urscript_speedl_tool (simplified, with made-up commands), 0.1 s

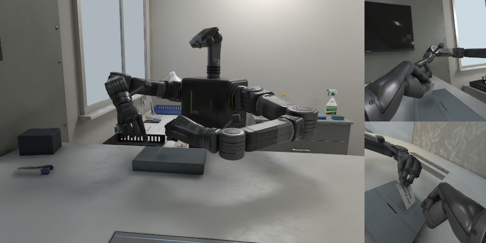R -120 257 899, 37 92 -10, 20 -19 -96, 0, tips 21 44 80, 18 48 125, 6 43 75, -10 40 66, -22 39 59. L -29 233 885, -49 50 72, 71 70 -1, 0, tips 15 -40 123, 23 -49 125, 6 -50 125, -10 -43 56, -22 -42 51. Camera 346, 0 21 98, 100 0 0

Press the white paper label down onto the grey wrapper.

right: speedl(in_tool([0.045, 0.021, 0.060, 0.00, 0.00, 0.00]), a=5)
right: rq_move(255)
right: set_thumb([0.000, 0.000, 0.000])
right: set_index([0.000, 0.000, 0.000])
right: set_middle([0.000, 0.000, 0.000])
right: set_ring([0.000, 0.000, 0.000])
right: set_little([0.000, 0.000, 0.000])
left: speedl(in_tool([-0.015, 0.072, 0.000, 0.00, 0.00, 0.00]), a=5)
left: rq_move(255)
left: set_thumb([0.000, 0.000, 0.000])
left: set_index([0.000, 0.000, 0.000])
left: set_middle([0.000, 0.000, 0.000])
left: set_ring([0.000, 0.000, 0.000])
left: set_little([0.000, 0.000, 0.000])
